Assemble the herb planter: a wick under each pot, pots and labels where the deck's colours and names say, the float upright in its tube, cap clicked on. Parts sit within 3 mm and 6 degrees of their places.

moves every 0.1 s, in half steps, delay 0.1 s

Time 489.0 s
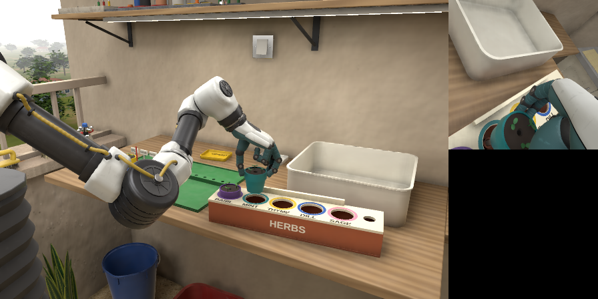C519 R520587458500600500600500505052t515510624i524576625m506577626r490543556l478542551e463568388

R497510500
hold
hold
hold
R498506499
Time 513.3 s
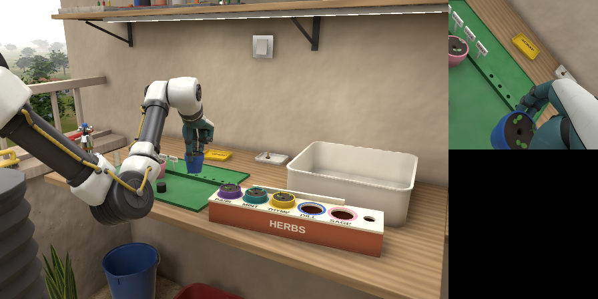C519 R480586493499600500526500596052t515510624i524576625m506578625r490543556l478542551e449579406

R577482454498542499500
R577482454498542499500
R574486452498540499500
R575484450500540500500
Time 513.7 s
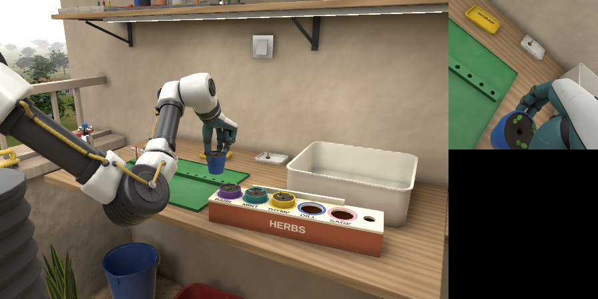C519 R496583484499600500553500585052t515510624i524576625m506578625r490543556l478542551e458572396

R575484450500540500500
R576484449500542500500
R577482447500542497500
R577482444500540497500
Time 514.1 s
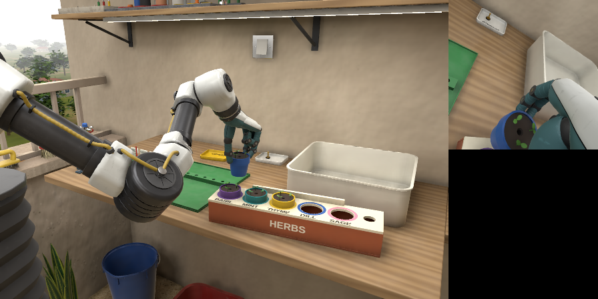C519 R512581473499600500575501566052t515510624i524576625m506578625r490543556l478542551e466564388

R578482443500540500500
R580482439500540500500
R587482434498540499500
R590486429498540499500
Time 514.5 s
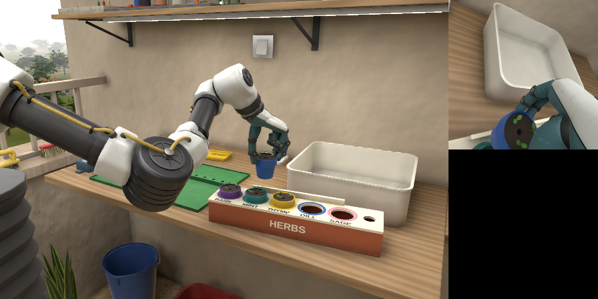C519 R528578462499600501591501542052t515510624i524576625m506578625r490543556l478542551e471555382

R587498430500538500500
R581516435500534500500
R563538449498528499500
R542556466498522499500
